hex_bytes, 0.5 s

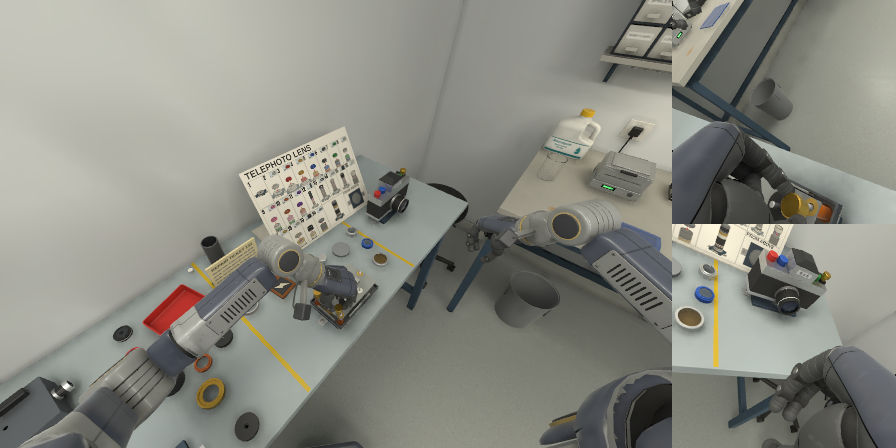R 344 510 410, 0 100 0, -28 0 96, 21, tips 14 29 124, 23 64 125, 7 65 125, -10 40 66, -21 39 60. L 8 606 321, -1 100 0, -98 -1 -19, 9, tips 15 -29 124, 16 -60 126, 6 -45 64, -10 -42 57, -22 -42 51. Base. Camera 701, 0 71 71, 100 0 0

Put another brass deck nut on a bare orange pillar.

800800800800800800C798008008008008008008008008008008008008008008008127D282B800800800FFF800800800800800800800800800800800800800800800800800800
